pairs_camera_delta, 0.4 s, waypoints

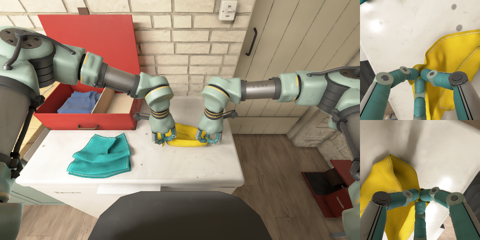R 109 79 620, 0 67 75, -18 73 -65, 2, tips 0 -10 143, 7 4 141, -8 5 142. L -64 76 622, 0 66 75, -34 -70 63, 2, tips 0 10 143, 9 -5 143, -6 -4 142. Base. Head 0 48. Camera 600, 0 -66 -75

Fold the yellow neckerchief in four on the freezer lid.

R: position x=-4 y=-56 z=-47 rotation rx=+0.0 ry=+0.0 rz=+0.0 grip=+9 thumb thumb_x=+0 thumb_y=+18 thumb_z=-11 index index_x=-21 index_y=-12 index_z=-16 middle middle_x=+22 middle_y=-13 middle_z=-17 | L: position x=-7 y=-54 z=-49 grip=+11 thumb thumb_x=+0 thumb_y=-18 thumb_z=-10 index index_x=-24 index_y=+14 index_z=-20 middle middle_x=+22 middle_y=+13 middle_z=-18 | base forward=+0 left=+0 turn_left=+0.0
